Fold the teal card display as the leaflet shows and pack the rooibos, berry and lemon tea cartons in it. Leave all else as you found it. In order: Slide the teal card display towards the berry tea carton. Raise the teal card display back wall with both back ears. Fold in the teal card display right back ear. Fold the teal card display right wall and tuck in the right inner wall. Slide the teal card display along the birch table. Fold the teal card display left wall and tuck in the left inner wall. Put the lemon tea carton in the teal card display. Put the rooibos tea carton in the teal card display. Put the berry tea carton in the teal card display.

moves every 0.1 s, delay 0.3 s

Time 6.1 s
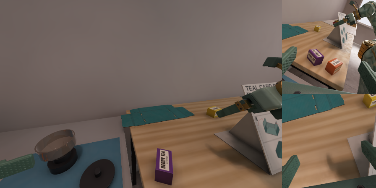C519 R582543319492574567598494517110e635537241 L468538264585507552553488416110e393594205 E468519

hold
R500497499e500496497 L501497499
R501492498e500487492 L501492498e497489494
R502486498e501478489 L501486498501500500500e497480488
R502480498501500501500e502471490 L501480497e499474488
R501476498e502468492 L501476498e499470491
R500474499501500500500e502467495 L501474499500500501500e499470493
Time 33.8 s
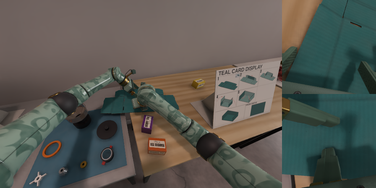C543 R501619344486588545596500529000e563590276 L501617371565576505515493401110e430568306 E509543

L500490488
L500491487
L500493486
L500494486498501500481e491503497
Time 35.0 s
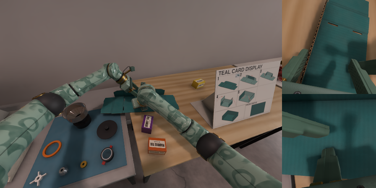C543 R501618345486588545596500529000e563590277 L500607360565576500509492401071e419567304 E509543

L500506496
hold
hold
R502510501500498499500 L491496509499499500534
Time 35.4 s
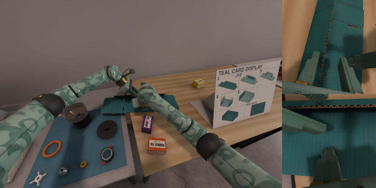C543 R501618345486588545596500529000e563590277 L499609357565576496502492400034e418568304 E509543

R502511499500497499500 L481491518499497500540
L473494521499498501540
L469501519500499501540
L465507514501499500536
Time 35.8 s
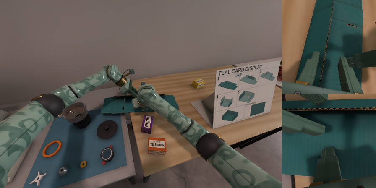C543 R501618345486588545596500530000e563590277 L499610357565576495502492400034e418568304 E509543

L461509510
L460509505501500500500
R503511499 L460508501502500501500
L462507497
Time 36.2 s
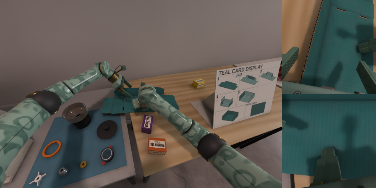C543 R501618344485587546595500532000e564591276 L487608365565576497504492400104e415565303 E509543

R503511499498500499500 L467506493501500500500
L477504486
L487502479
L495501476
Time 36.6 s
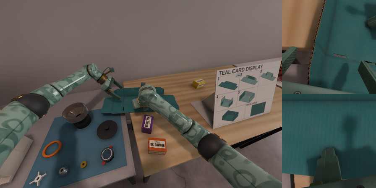C543 R501618344485587546595500532000e565591276 L467612366564576499505494400110e407565299 E509543

L501501475
L507501474
L512500476
L517500479
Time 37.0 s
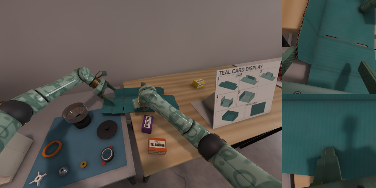C543 R501618344484587546595500532000e565591276 L460613358565576499505495400110e396566292 E509543

L521501483
L524501489
L526500495
L527500501
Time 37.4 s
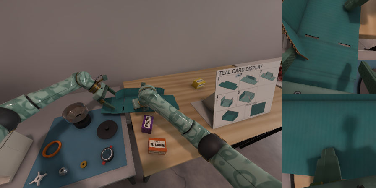C543 R501618344484587546595500532000e565591276 L464613347565576500505495400110e391567287 E509543

L527500505
L524500510
L521499514
L516500517
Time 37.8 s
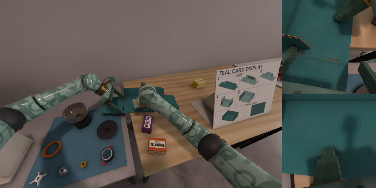C543 R501618344484587546595500532000e565591276 L474613344565576499505495400110e394569289 E509543

L512500517
L507500511
L501498504501500501500
L495485498502500503500
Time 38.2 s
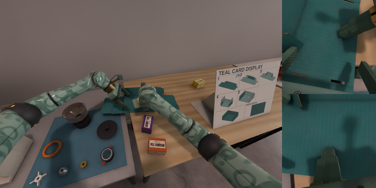C543 R501618344484587546595500532000e565591276 L484613350565576499505494400110e403570295 E509543

L492474495504500505500
L497474500505500506500
L506480508505500506500
L517489519505500507500
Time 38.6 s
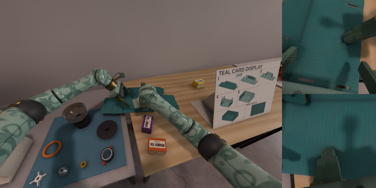C543 R501618344484587546595500532000e565591276 L485610352563578500505496400110e404568297 E509543

L526496527505499507500
L529500530505499507500
L528502530506499506500
L520510522505499505500
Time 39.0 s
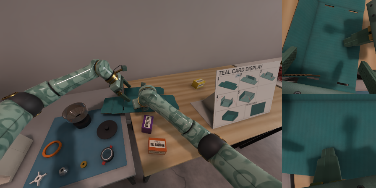C543 R501618344484587546595500532000e565591276 L487602356555583506505505400110e407561301 E509543

L512518514503500503500
L506525506502500501500
L502527500501499500487
L500521495
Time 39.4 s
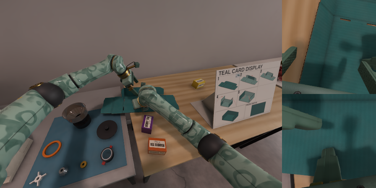C543 R501618344484587546595500532000e564591276 L498603367547587513505512401110e423558307 E509543

L501514491500500500477
L501509490
L501511488499500500490e494510495
L501509490e495509496
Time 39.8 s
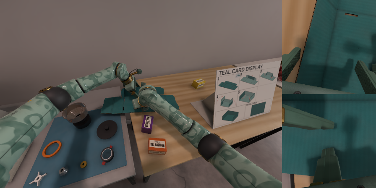C543 R501618344484587546595500532000e565591276 L500613367547587514505514401097e425563307 E509543

L501507492e496506497
L501507496
L500507498
L500507499
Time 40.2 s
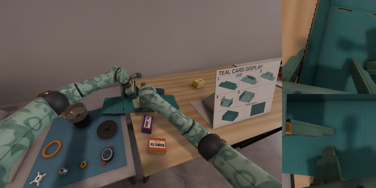C543 R501618344484587546595500532000e565591276 L500616363547587515505514401076e422566305 E509543

L500507500500500500497
L501506501500500501497
hold
hold
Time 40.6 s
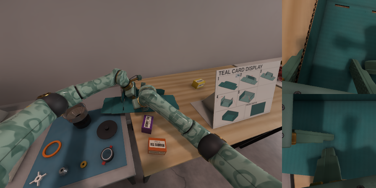C543 R501618344484587546595500532000e565591276 L500619361547587515505514401076e422568304 E509543

L500505501501500500500
hold
hold
R510491496502500500500
R518472494505501501500
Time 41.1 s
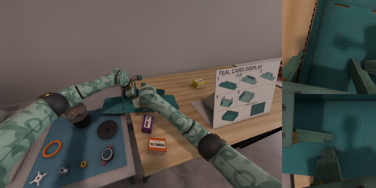C543 R501618344484587546595500532000e565591276 L500619361546588514504513401074e422568305 E509543

R521460499507502503500
R523463506506502502500
R527473517504502501500
R531482526501502500500e513489506
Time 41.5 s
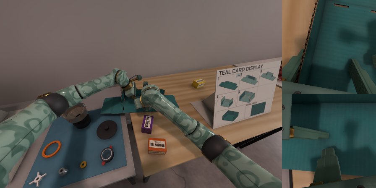C543 R504615343484586549595500532000e569591275 L500619361547587513504512401074e422568304 E509543

R534488533500503500500e510487507
R535491537500503500500e510484508
R534494539500503500500e507482509
R532497540e503482511
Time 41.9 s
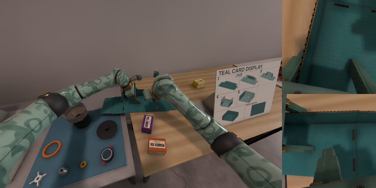C543 R517600349484581556596500529000e576587277 L500619361547587513504513401074e422568304 E509543

R524502542500502500500
R517507543
R510515538
R506522530
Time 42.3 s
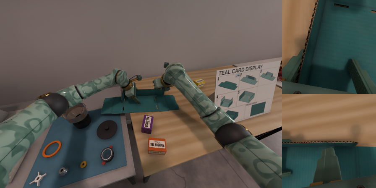C543 R530598364485582555597500525000e579580282 L500619361547587513504513401074e422568304 E509543

R503525512
R503525496
R507516483
R508505477
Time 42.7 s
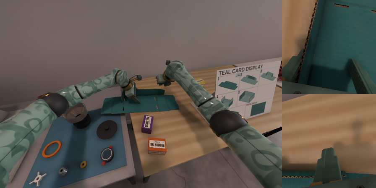C543 R537604383486582555597501524000e572571287 L500619361547587513504513401074e422568304 E509543

R505501474
R500501472
R494502473
R488502475
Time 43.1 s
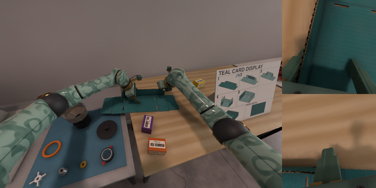C543 R539610377486582556597500523000e578579282 L500619361547587513504512401074e422568304 E509543

R482501480
R478501484
R475501490
R474501495
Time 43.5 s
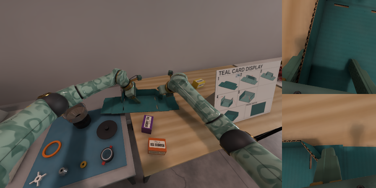C543 R538611367486581556597500523000e583585276 L500619361547587513504512401074e422568304 E509543

R474501501
R478500507
R481500510
R485500511
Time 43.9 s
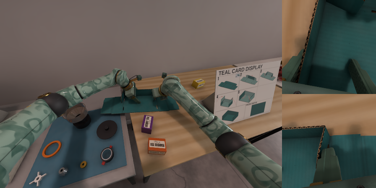C543 R527611360486582556597500523000e579587277 L500619361547587513504512401074e422568304 E509543

R492500507
R498497501501500500510
R502487494502501500500e502503497
R504478489503502501518e505504496
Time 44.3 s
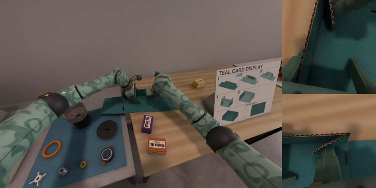C543 R519611364486582556597500524000e571584280 L500619361547587513504512401074e422568304 E509543

R507474487503502501500e509504496
R512477486503503500520
R525485486504506500500
R537492486504508501522
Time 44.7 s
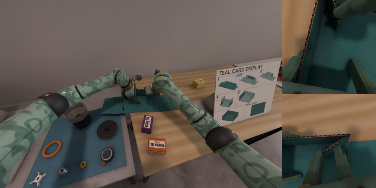C543 R519606362487580558598500522021e572585279 L500619361547587513504512401074e422568304 E509543

R546498485504508501500
R549500485505509500522
R550501486505509500500
R547501487505509500500e530509474
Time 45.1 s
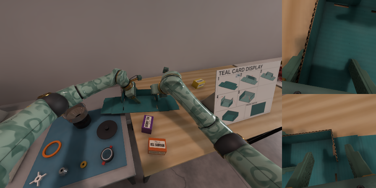C543 R529598356491576564599500514063e580588275 L500619361547587513504512401074e422568304 E509543

R530501491
hold
hold
hold
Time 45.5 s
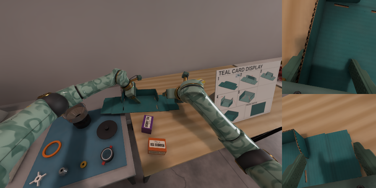C543 R550598349499571570600500501085e595593264 L500619361547587513504512401074e422568304 E509543

hold
hold
R501501501
hold
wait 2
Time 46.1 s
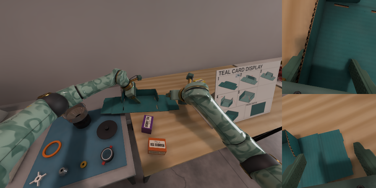C543 R553598348500571571600500500085e597593263 L500619361547587513504512401074e422568304 E509543

R505512509500501503487
R510524518500502506477
R512527518500502507500
R510525515501502506500
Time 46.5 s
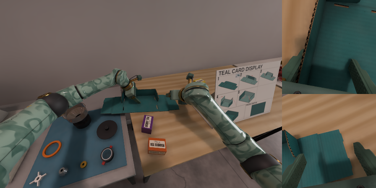C543 R553599349500571571600500500085e597593263 L500619361547587513504512401074e422568304 E509543

R505522510
R501520505500501501500
R499516501
R499512500500500501497
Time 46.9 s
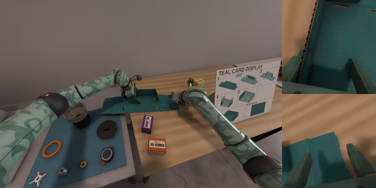C543 R557610356496570571600509497062e598594261 L500619361547587513504512401074e422568304 E509543

R499510500500500500497
R499508500
R499504500
R499504500
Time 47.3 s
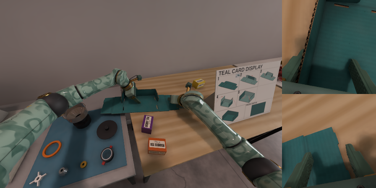C543 R557617357496571571599510496059e597596259 L500619361547587513504512401074e422568304 E509543

hold
hold
R496503500
R492502500
R489501499
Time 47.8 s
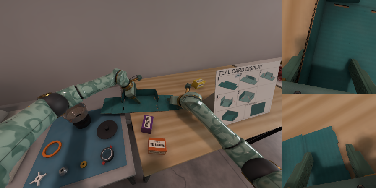C543 R557618357497570571599509496059e597596259 L500619361547587513504513401074e422568305 E509543

R488501499500499502500
R492500500
R494498500
R494494500e495502502
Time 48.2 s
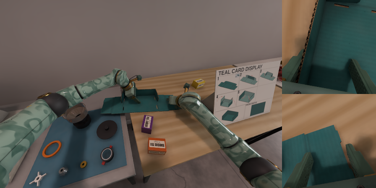C543 R555618357497570571599509495060e596597260 L500619361547587513504513401074e422568304 E509543

R493489500
R492486499
R490483499
R486484499
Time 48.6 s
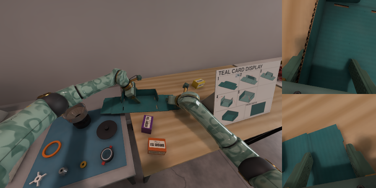C543 R554617357497570571599509496060e594597260 L500619361547587513504512401074e422568304 E509543

R483485499
R480486499
R482490499499500502473
R501496502499501503500
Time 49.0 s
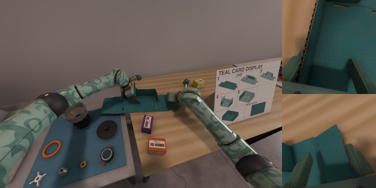C543 R552610357497570571599509495061e593596262 L500619361546588513504513401074e422568304 E509543

R523504505499503504467
R537508508500505502500
R538508507500505501490
R530513506500504500500
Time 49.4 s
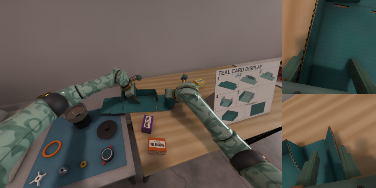C543 R549604357498570571599509494035e591595265 L500619362547588513504513401073e422568305 E509543

R521518505500503499500
R511522502500501498500
R503523500e497508493
R494515499500500499500
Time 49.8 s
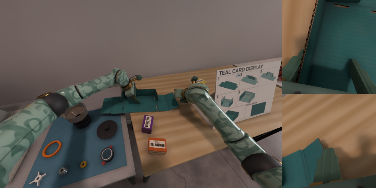C543 R564609360502570571599511487000e598593262 L500619361547588513504513401074e422567304 E509543

R487504499500500500500
R487494499501500504500
R489487500501500508500
R487484499501500510500
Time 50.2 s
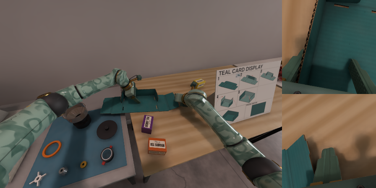C543 R566617360504570571599509486000e597596259 L500619361547588513504513401074e422567304 E509543

R485483499501500510500
R484483499501498510500
R482483500502496510500
R480483500501495508500
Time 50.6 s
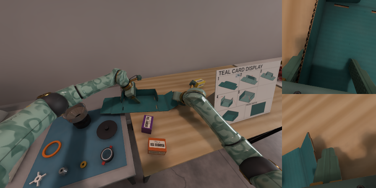C543 R561613360497569572597519486000e596596260 L500619361547588513504513401074e422567304 E509543

R478482499501495507520
R480485499501494507500
R482490500500493507535
R484495500500493508500
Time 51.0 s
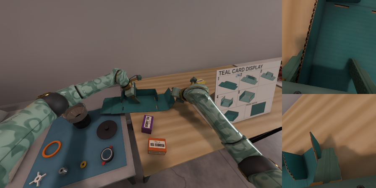C543 R554606359485567573594531490000e595595261 L500619361547588513504512401074e422567304 E509543

R485500500499493509529e496503499
R485506500497493509500
R485510500497494509503
R483510499497496507500
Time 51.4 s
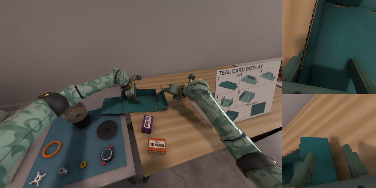C543 R545600359470564571590543500050e595594263 L500619361547588513504512401074e422567304 E509543

R481509499497498504486
R480505499497498501500
R482502499498499498483
R483499499499499493500
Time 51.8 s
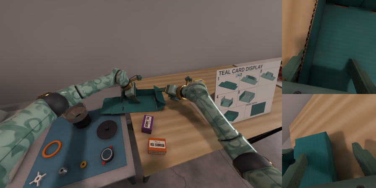C543 R538603359456562565584554505080e592596263 L500619361547588513504512401073e422568304 E509543

R486497499500499490488
R489497500500500488500
R492499500500500488500
R496499500500500492500
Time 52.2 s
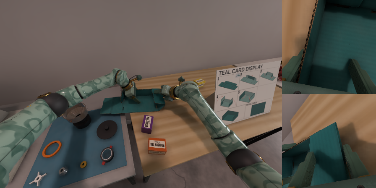C543 R529604358457565562585552505050e587595266 L500619361547587513504513401073e422568304 E509543

hold
R500500500
hold
R500502501500500499496
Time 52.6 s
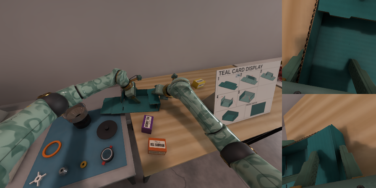C543 R526604358466571562592539506038e584592271 L500619361547587513504513401073e422568304 E509543

R499507502499499494500
R499512504497498489500
R499516506495499486500
R499516507495499486500
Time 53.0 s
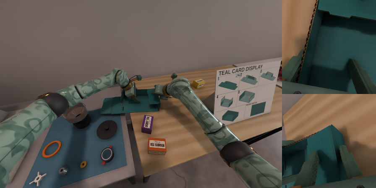C543 R526603358468571563593537506035e584592271 L500619361547587513504513401073e422568304 E509543

R499515505497499486500
R499514502499500486500
R500511500500500488500
R501508500501500491495
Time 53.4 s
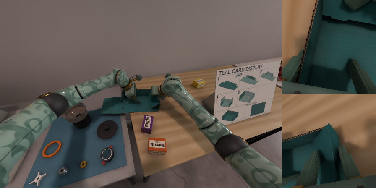C543 R525609361481579558598519506034e579589276 L500619361547587513504513401073e422568304 E509543

R502504500501501495500
R502502500500501498486 L501505501
R505501501
R504500501499500500490
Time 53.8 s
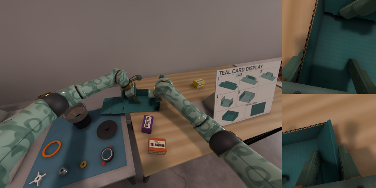C543 R525614361495582557600502507031e575587277 L500619361547587513504513401073e422568304 E509543

R506499501500500500490
R505498501500500500491
R504498501500500499492
R503498500500500499493
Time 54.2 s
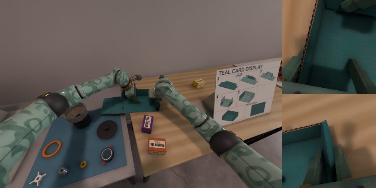C543 R526614361496582558600500506019e575587277 L500619361547587513504513401073e422568304 E509543

R502498500
hold
hold
hold
